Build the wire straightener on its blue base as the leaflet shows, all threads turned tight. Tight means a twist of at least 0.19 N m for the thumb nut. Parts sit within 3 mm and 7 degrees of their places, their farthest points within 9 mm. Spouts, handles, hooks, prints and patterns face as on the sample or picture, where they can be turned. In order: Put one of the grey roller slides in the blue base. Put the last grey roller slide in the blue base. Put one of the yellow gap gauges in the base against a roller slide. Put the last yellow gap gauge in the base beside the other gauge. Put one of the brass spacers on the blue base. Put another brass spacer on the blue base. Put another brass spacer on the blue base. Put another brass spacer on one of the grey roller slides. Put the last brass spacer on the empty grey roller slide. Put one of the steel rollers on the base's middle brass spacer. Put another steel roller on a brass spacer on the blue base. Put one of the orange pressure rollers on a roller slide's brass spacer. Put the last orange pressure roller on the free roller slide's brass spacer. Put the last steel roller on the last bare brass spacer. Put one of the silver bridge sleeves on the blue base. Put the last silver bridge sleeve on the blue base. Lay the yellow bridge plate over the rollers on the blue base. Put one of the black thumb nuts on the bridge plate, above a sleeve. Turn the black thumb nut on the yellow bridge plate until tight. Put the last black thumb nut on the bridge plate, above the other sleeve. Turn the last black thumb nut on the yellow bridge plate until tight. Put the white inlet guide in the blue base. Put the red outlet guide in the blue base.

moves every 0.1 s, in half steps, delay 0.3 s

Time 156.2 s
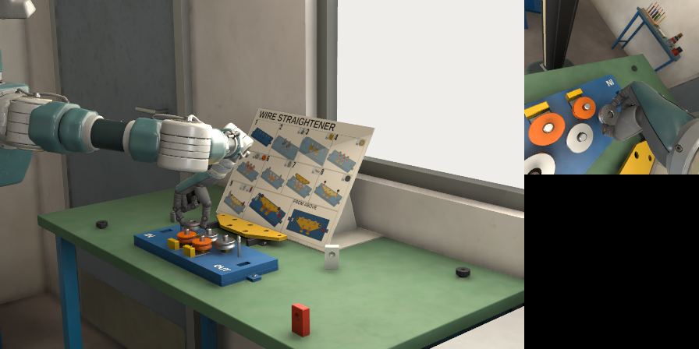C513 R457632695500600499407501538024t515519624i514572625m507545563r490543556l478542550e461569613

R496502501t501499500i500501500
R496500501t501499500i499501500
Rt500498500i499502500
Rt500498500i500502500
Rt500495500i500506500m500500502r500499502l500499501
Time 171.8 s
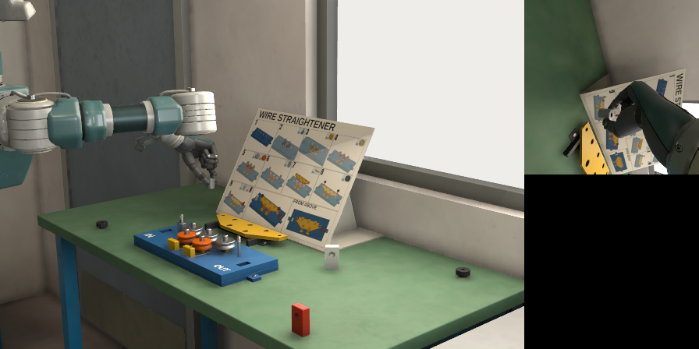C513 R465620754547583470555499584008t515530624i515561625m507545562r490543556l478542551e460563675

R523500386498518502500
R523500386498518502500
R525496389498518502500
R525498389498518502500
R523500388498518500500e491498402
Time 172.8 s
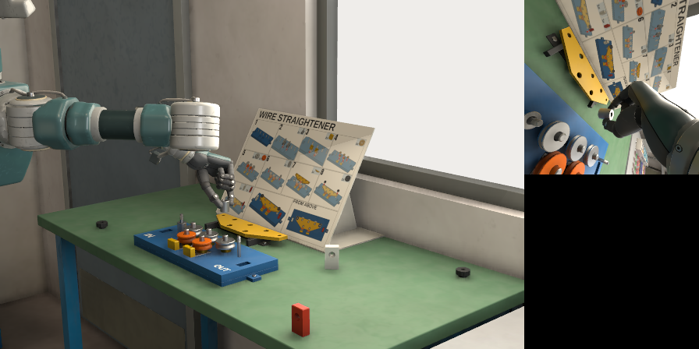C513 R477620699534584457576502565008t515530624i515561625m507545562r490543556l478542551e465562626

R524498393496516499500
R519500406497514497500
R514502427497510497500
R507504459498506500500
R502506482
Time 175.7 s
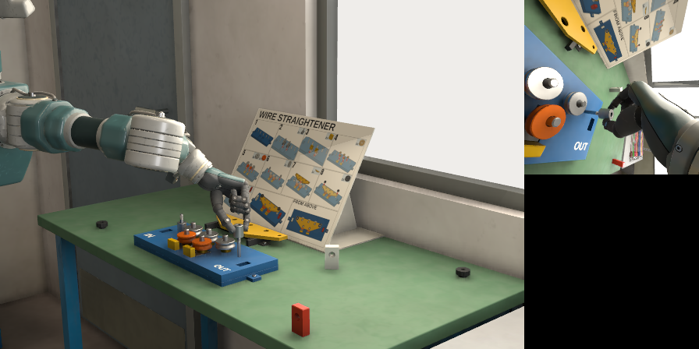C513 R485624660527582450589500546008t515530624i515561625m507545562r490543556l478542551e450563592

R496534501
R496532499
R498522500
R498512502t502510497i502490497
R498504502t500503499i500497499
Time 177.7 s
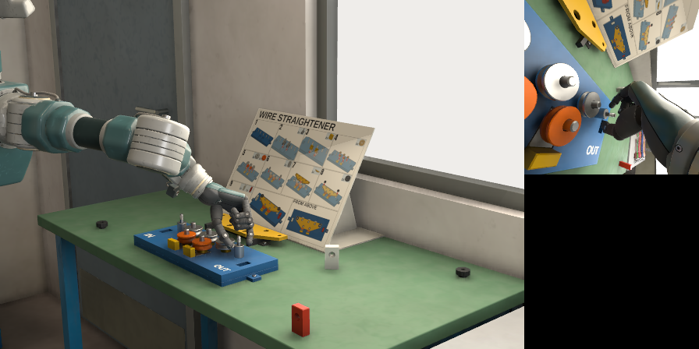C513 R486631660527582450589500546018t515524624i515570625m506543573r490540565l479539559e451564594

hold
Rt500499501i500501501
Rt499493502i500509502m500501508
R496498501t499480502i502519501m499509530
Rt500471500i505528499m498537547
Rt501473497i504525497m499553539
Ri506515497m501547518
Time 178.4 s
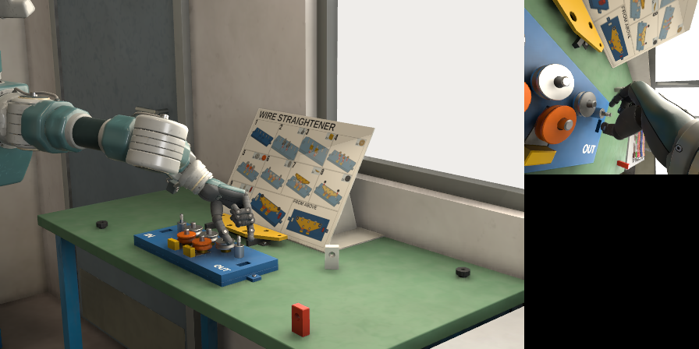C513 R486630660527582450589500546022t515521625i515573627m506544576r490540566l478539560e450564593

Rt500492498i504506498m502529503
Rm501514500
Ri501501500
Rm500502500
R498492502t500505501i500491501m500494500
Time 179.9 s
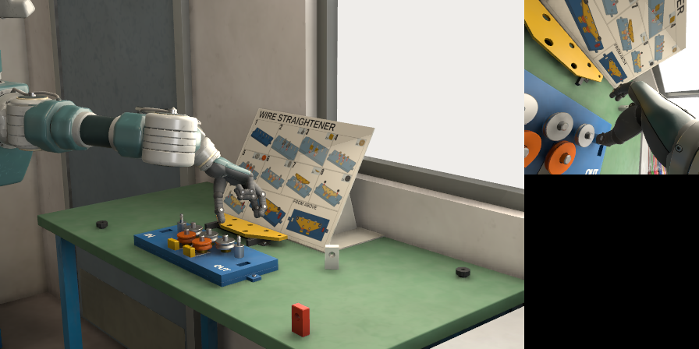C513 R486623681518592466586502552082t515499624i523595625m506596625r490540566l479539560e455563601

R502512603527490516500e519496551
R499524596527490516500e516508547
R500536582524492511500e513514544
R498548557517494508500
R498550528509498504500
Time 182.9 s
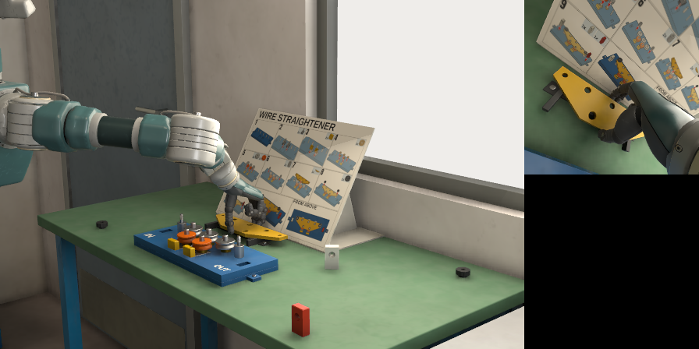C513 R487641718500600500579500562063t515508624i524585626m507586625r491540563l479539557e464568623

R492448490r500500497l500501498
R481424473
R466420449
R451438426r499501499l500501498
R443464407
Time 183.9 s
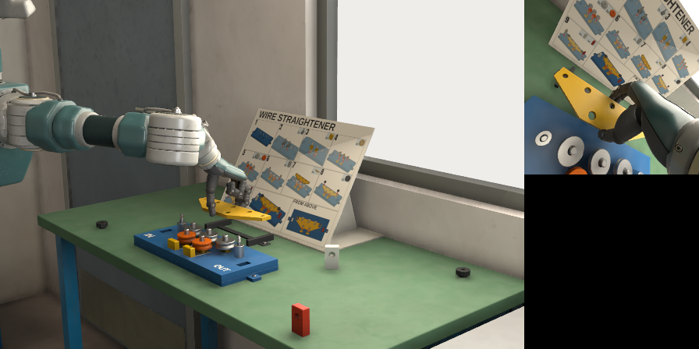C513 R476624699500600500579500562063t515508625i523585626m506585625r490541557l478541551e455563601

R472504459
R487504483
R495504497
hold
hold
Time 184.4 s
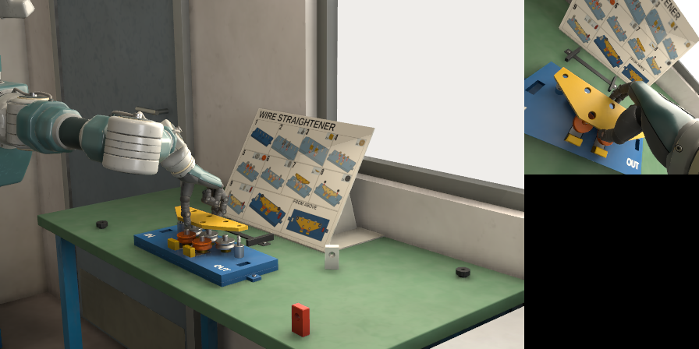C513 R464624680500600500579500562063t515508625i523585626m506585625r490542556l478542551e441562582

hold
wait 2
R500500500502500502500
R500504500503498505500
R500508498503498505500t501536493i499480498r500501499
R498510500
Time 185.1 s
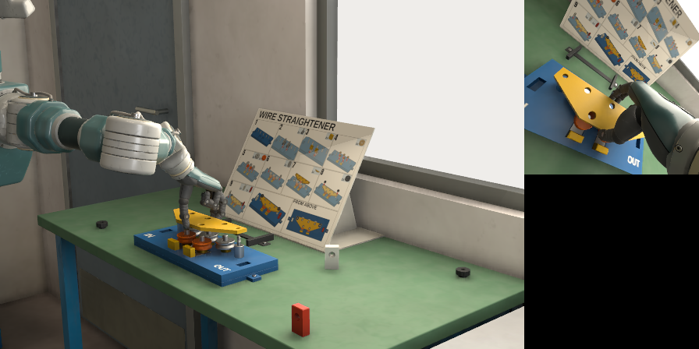C513 R463625679500600500579500562063t515508625i523585626m506585625r490542556l478542551e441562582

R498512500
R496514501
R496516501
R498516500t502535494i499481498m500483497
R498512500t501533495i500482498m500485498
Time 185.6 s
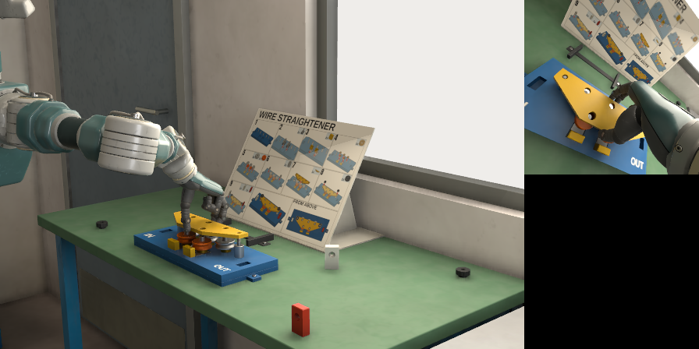C513 R464627679497600501578501563063t515508625i523585626m506585625r490543556l478542550e440562582

R498506502t501531495i500483498
Rt500530495i499484498m500486498
R496502501t500529496m500487498
Rt500530496m500486498
hold
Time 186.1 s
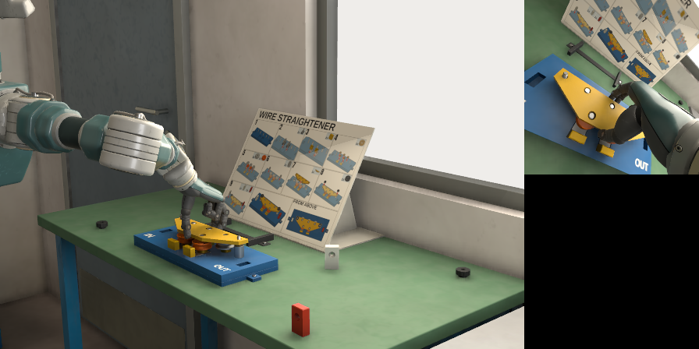C513 R464631679498600502578501562063t515507625i524585626m506585625r490543555l478542550e441562582

Rt501531495
R496504499t500516499i500492500m500493499
R496506499t500501500i500501500m500500501
Rt500499500m500501500
Rt500499500i500502500m500502501
Rt500499500i500502500m500503500
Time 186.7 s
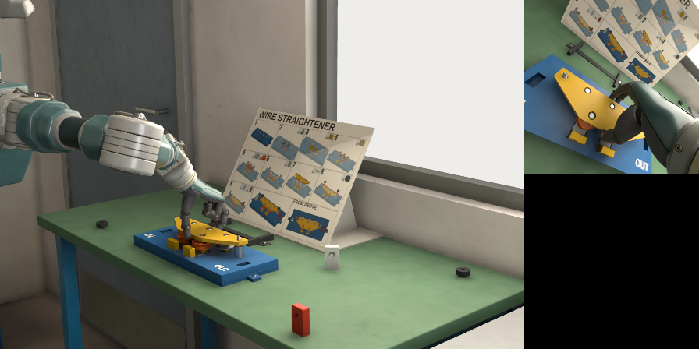C513 R464631679498600502578500562063t515507624i523585625m505585625r490543555l478542550e441562582

Rt500498500i500503500m500504501
Rt500493500i500507500m500510501r500498504l500498503
Rt500495500i500505500m501512501r500499503l500499503
Rt500498500m501512501r500498507l501498506
Rt500501500m501501500r500499504l501499503
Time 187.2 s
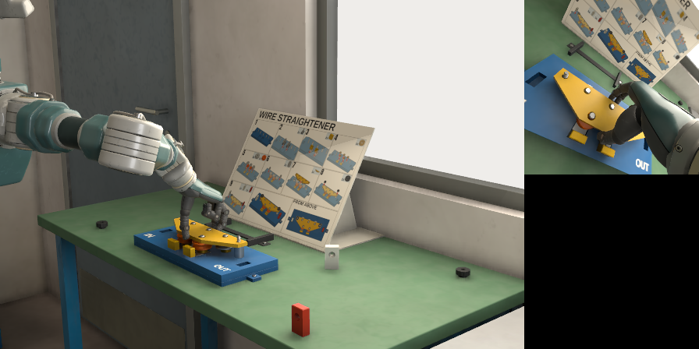C513 R464632679498600502578500563069t515503624i523588625m505586624r490543555l478542550e441562582

Rm500496500
R495490503t500501500r500500502l500500502
R497476505l500500503
R491460523r500500502l500500502
R484448552500496500500r500500502l500500502
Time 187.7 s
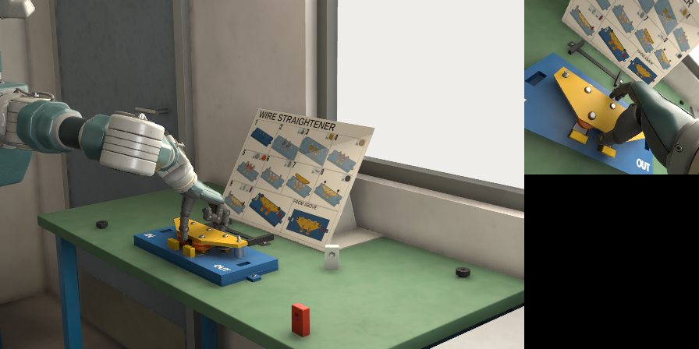C513 R464632679497600501578501563081t515499624i523593625m506597625r490541562l479540556e441562582

R476450583500494500500t500506500i500494500m500494500r500500502
R473464603500494498500t500511500i500489500m500489500
R469482610500494498500t500512500i500488500m500488500
R467492612500492498500t500511500i500488500m500488500e567492621
R462496608500492500500t500511500i500494500m500490500e556482625
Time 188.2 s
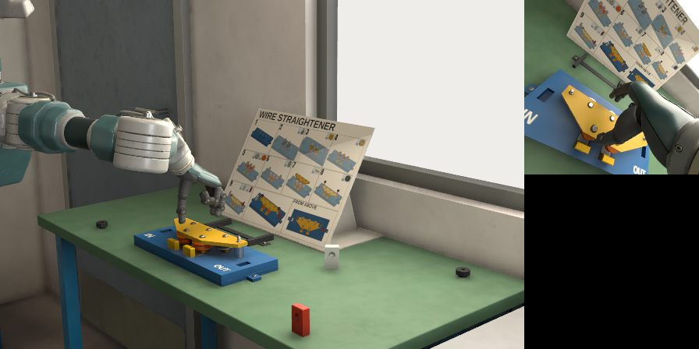C513 R461623688497600502577501564076t515501624i523592625m506592625r490541565l478539559e447563589

R454496605498492498500i500495500m500495500e546486627
R439500599500492500500t500502500i500496500m500497500
R429498591500492498500i500499500
R415498577500492498500t500508499i500496500m500494499r500500499l501500499
R404498563500492498500t500502500i500499500m500499500r500499500l501500500e504500612
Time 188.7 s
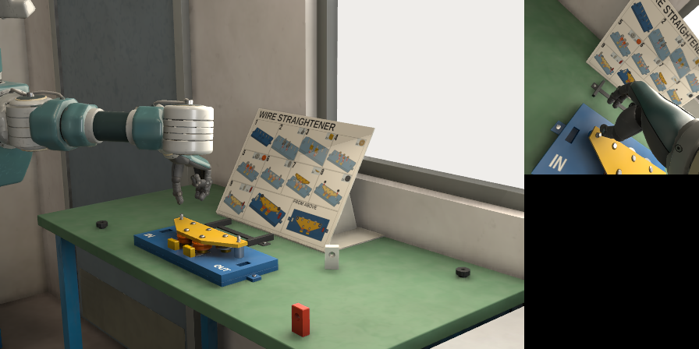C513 R453620716498600501572501569042t515518625i523577625m506575625r490541566l478540560e463561620

R393500548500492498500t500507499i500496499m500497499
R388498533500492498500t500497500i500501500m500502500r500500501
R385500522500492500500
R384502515500492500500e476510601
R383510511500492500500e466514605
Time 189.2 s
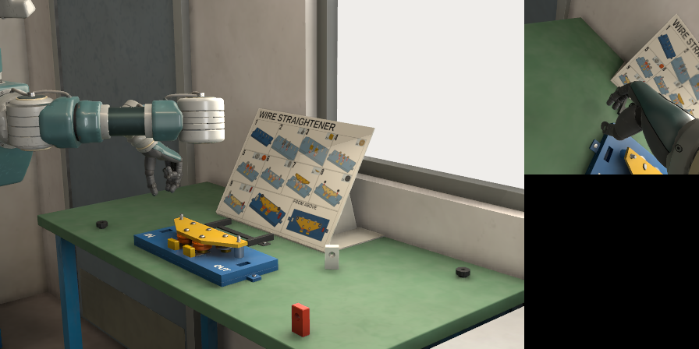C513 R435620734499600500568500573035t515522624i523573625m506572625r490540566l479539559e466562650

R383518511500492500500e458516607
R400538508498494500500
R425564508
R456578503500498500500
R480572500
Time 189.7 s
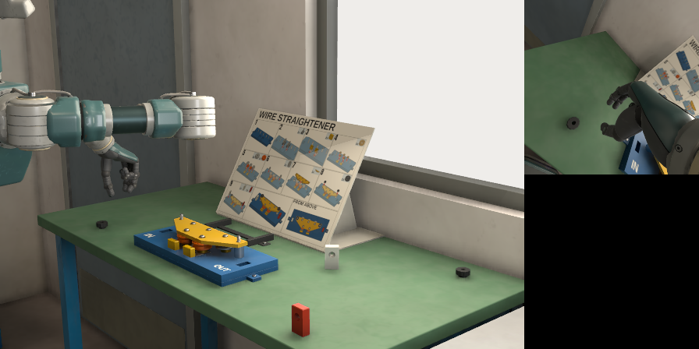C513 R406622739500600500563500578038t515520624i523573625m506573625r490540566l479540560e459566677

R494550499
R498526500
R498508502
hold
hold
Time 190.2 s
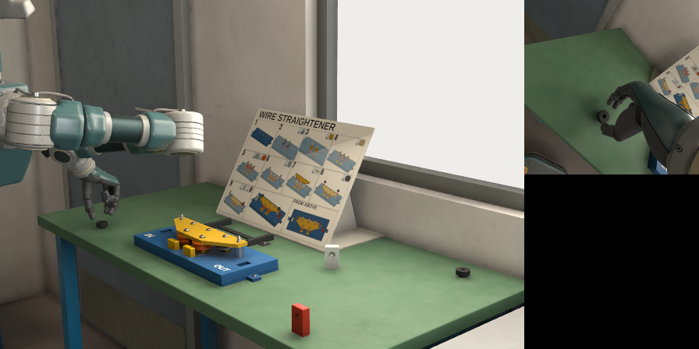C513 R393638740500600500561500579038t515520624i523573625m506573625r490540566l479540560e453577687

R498500500
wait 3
R500510500e500500498
R500522498t500502500i500497500m500498500e501506496
R500524498t500505500i500495500m500496500e501508496
R498520498i500495500
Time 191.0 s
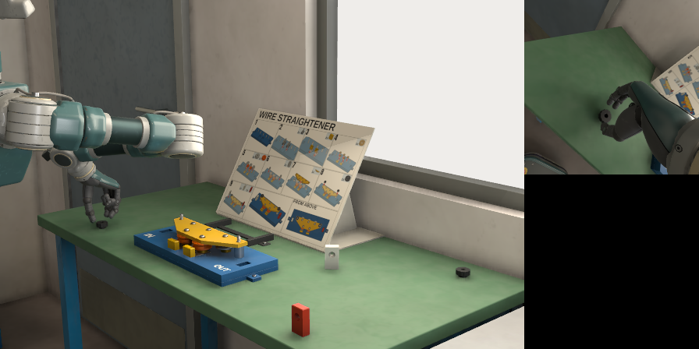C513 R393639740500600500561500579038t515520624i523573625m506573625r490540566l479540560e453578687

Rt500504500i500495500m500496500
R498504500t500503500i500495500m500496500
Rt500503500i500495500m500496500
Rt500499500i500500499m500496500
Rm500496500
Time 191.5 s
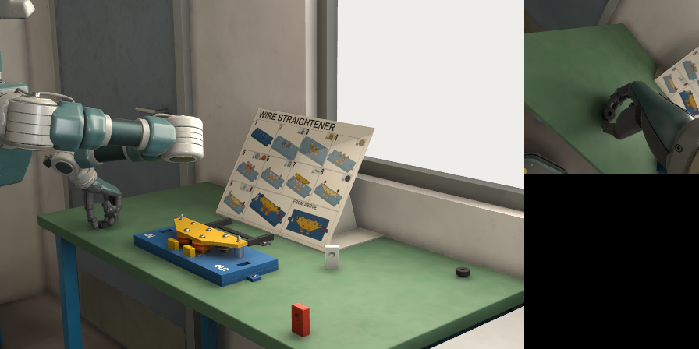C513 R394644740500600500561500579028t515525624i523568625m506569625r490540566l479540560e453580686

Rt500503500i500497500m501500500
Rt500510498i500494499m500499499r500500498l500500499
Rt500511498m500498499r500500497l500500497
Rt501511498i499494499m500496499
Rt502511498i499494499r500500497l501500497
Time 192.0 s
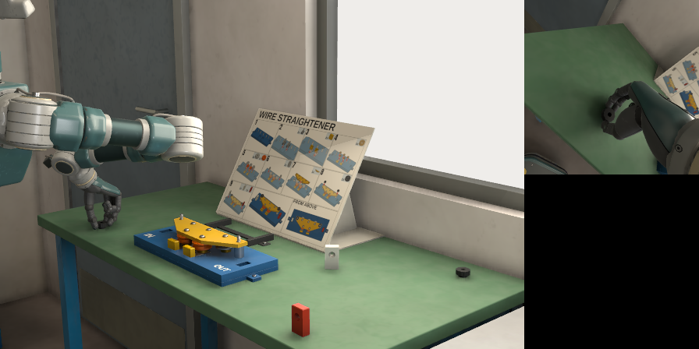C513 R394644740500600500561500579025t515525624i524565625m506565625r490540566l479540560e453580686

R498496500t502512497i499493498m500495498r500500497
R498484500l500500498
R500466500i499492498m499494498r499500497l500500498
R513440497500496500500t502512497l500500498
R530420492500494500500t502513497r500501497l500501498e531438464
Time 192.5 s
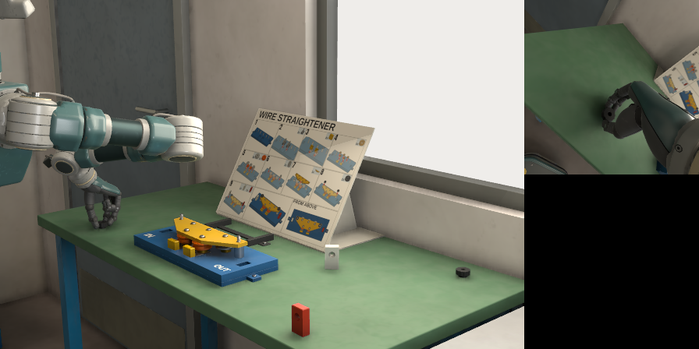C513 R394644740500600500561500579023t515527624i524564625m507565625r491540562l479540555e453580686

R558418486500490500500l500501498
R578432482500486500500r500501498l500501498
R595456478500484500500t502514496i498491497r499501498
R604472476500482500500t502515496l500501499
R608486475498480500500m500494498r500501499e527474359
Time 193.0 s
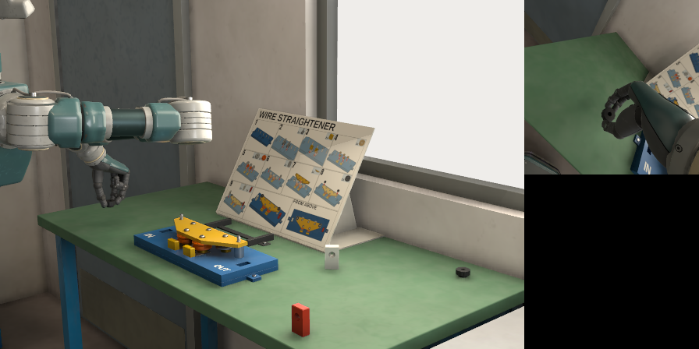C513 R400629739500600500558500582023t515527624i524564626m506564625r490541558l479541553e458569679

R608494475500480498500t502516496r500502499
R607500472500482498500
R604502466500482500500
R601498459500480500500
R598498448500478500500
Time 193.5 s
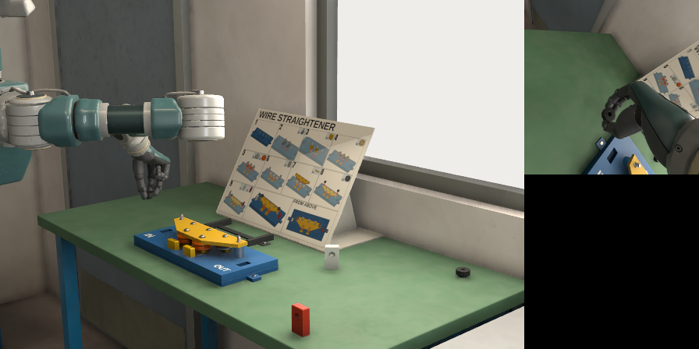C513 R429622732500600500543500591022t515527624i524564625m506564625r490543556l478542551e467561645

R593500439500478498500
R587500431500478498500
R579500423500478500500
R570498415500478500500
R562498407500478500500
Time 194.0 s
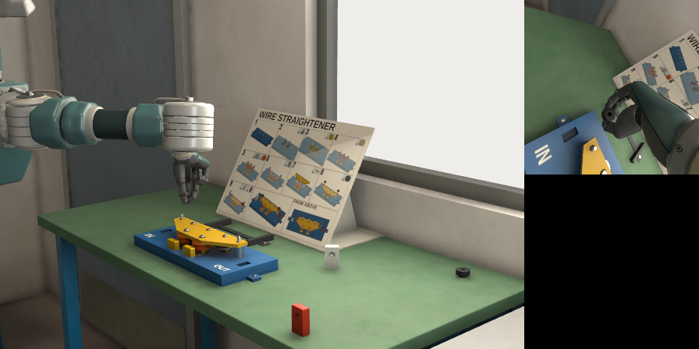C513 R454622719500600500526500597022t515527624i524564625m506564625r490543556l478542551e462560617

R553498401498478498500
R547500398498480500500
R541500397498480500500
R539500396500480500500e451510442
R537500396500480500500e454512451
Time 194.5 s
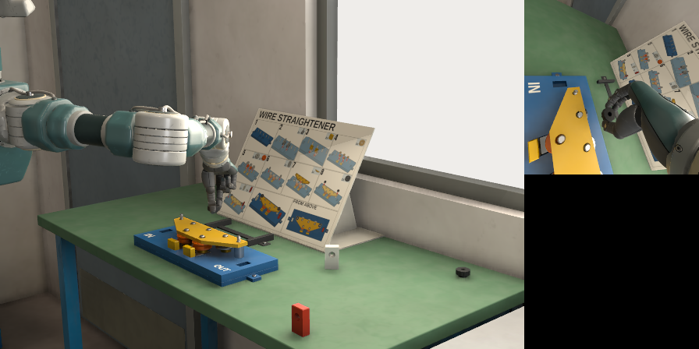C513 R471622696500600500508500600022t515527624i524564625m506564625r490543556l478542551e452561595

R537498398500480500500
R534498403500482500500
R527500424498486500500
R518504447498490500500
R508504475
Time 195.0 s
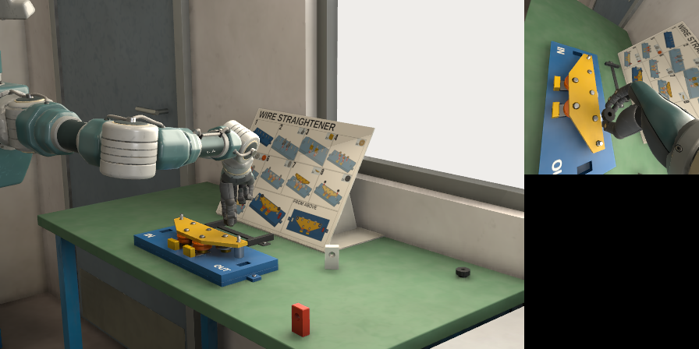C513 R481622672500600501494499600022t515527624i524564625m506564625r490543556l478542551e440563581

R502504490
R498502502
hold
R496500501500498500500
hold
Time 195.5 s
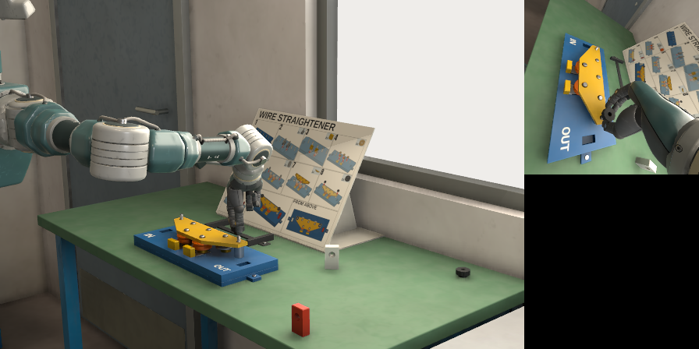C513 R485623660500600500486500599022t515527624i524564625m506564625r490543556l478542551e436563578

Rt503515496i498490497
R498498500
hold
Re497510497
hold
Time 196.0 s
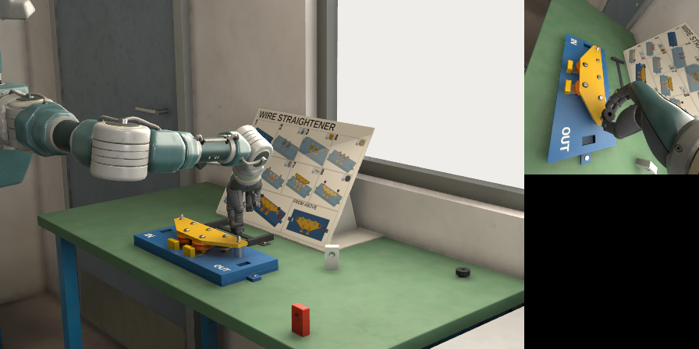C513 R485624660500600500485500599022t516527624i523564625m506564625r490543556l478542551e437563578

hold
hold
R498502500
R500506498500502498500
R500510498
R498512500
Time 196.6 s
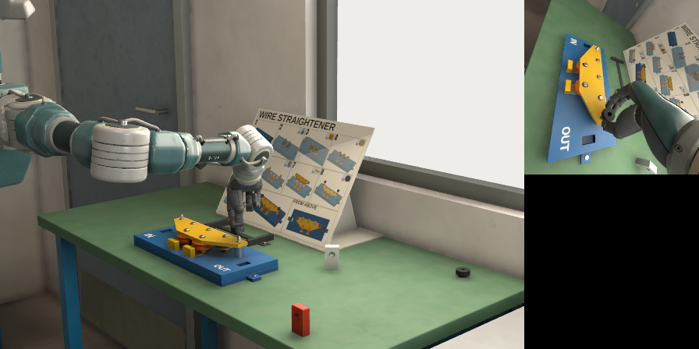C513 R485624660500600500485500599022t516526624i523564625m506564625r490543556l478542551e436564578

R498512502
R498510502
R498508500
R496506499t501516496i499490497m500495498
hold
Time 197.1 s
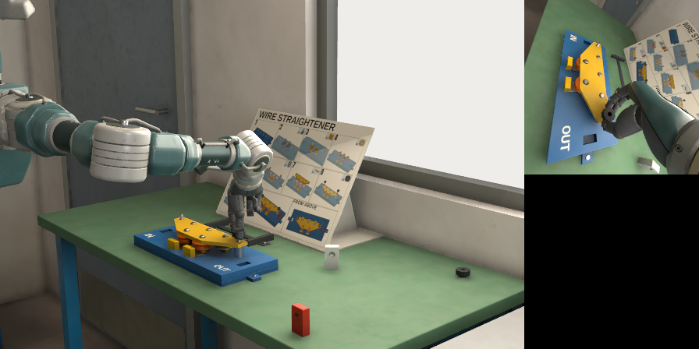C513 R486626660500600500486500599022t516526624i523564625m506564625r490543556l478542551e437564578

hold
R498500502500534500500e479506485
R498502502498570500500
R496500499498588500500
R496502499500584500500
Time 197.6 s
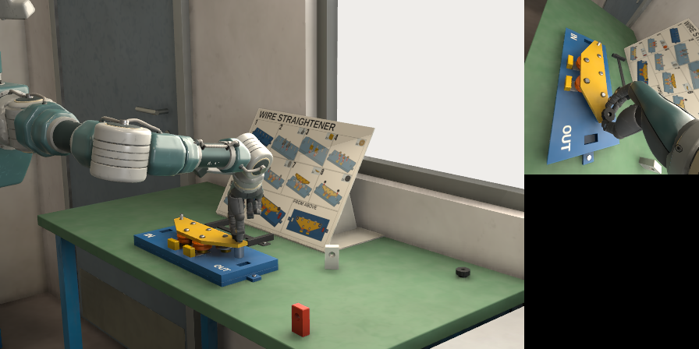C513 R486628660500600500487500599022t516526624i524564625m506564625r490543556l478542551e437564578

R498502500500578500500e475498484
R498500502500578498500
R498502502498578498500e496508499
R498502502500580498500
R498500502500568500500t502509498i499494498m500497499
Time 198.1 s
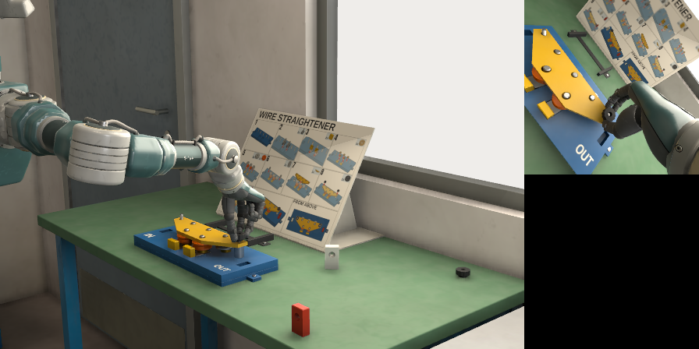C513 R486628659500600500549500587022t514527624i524564625m506564625r490543556l478542551e429563572

R498500502500540500500t501501500i500499500m500499500
Rt500499500i500501500m500501500
R498500502t500499500i500502500m500502500
Rt501499500i500502500m500502500
Rt501498500i500503500m500503500
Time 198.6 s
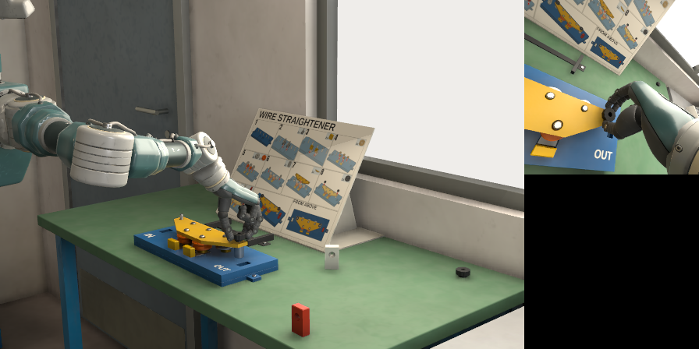C513 R486628660500600500588500547023t514526624i524564625m506565625r490543556l478542551e430564573

Rt501493500i500508500m500507500r500498502l500499502
Rt501490500i500512500m500511500r500499504l501498503
Rt500493500r500497505l501498505
Rt500497500r500499506l500499503
Rr500500504
Rr500500504l500500502
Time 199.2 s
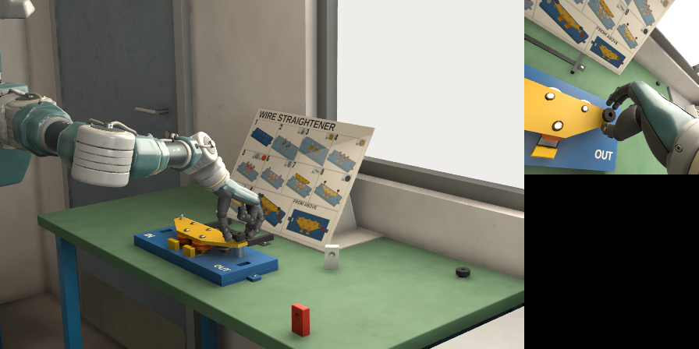C513 R486628660500600500589500546040t515518625i524573625m506573625r490542558l478541553e430564573

R500498502r500500502
R503498503r500500502
R509498506l500500502
R511496507r500500501
R510496512
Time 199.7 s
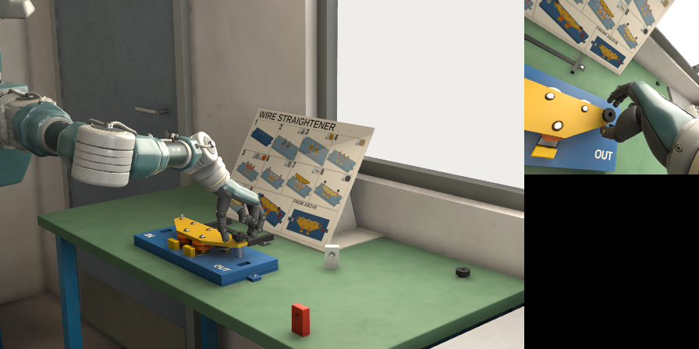C513 R486628660500600500589500546048t515515624i524578625m506578625r490540564l478539557e430564573

R503498525500494500500l501500501
R502500535500490498500
R510500537500488498500
R523500528500488500500t502506500
R531498515500488500500
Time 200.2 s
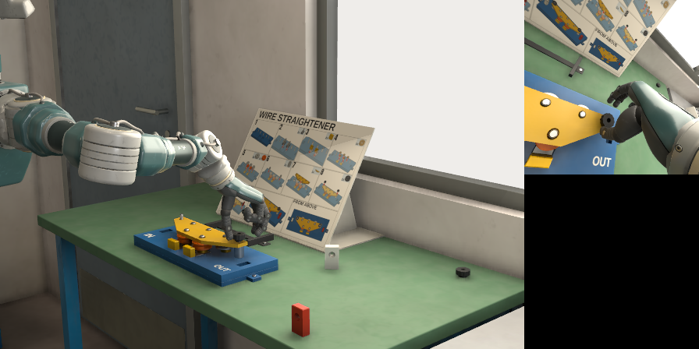C513 R488627662500600500588500547051t514512625i524579625m506578625r490540566l478539559e433564576

R533500501500486500500t498507499
R528500486500486498500t495506499
R518500473500486498500t493504499
R502500466500488498500t493500500
R487500466500488500500t495496500e470506477
